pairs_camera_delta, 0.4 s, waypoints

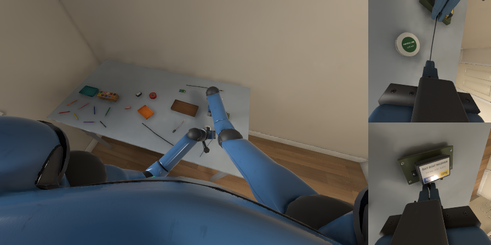R 239 -33 891, 33 63 70, 89 4 -45, 8. L 193 81 818, 62 7 78, 78 -8 -62, 0. Base. Camera 1590, 0 -51 -86

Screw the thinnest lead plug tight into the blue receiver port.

R: position x=+0 y=+0 z=+0 rotation rx=+2.0 ry=-6.1 rz=+3.5 grip=-8 | L: position x=+0 y=+0 z=-1 grip=+1 | base forward=+0 left=+0 turn_left=+0.0
